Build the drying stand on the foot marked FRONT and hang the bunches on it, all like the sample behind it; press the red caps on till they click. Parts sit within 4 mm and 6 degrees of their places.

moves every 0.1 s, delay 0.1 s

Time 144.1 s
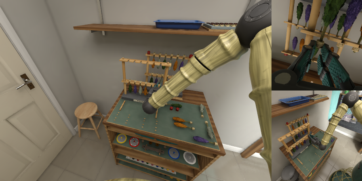C537 R541610408539502592408498539016e578508326

hold
hold
hold
R501499505
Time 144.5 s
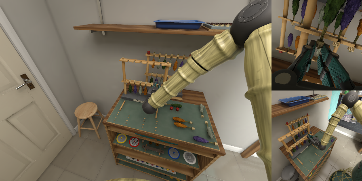C537 R539610410536500593407501536016e576508327

R501499511
R503500516
R505500519
R505500516
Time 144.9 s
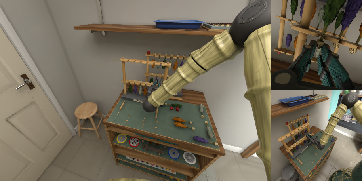C537 R540610415536500593407501536016e576509327

R503500511
R501501506
R500503503500500500512
hold
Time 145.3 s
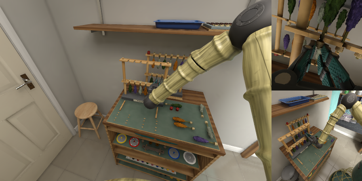C537 R542610420536500593407501536016e576511328

hold
hold
hold
hold
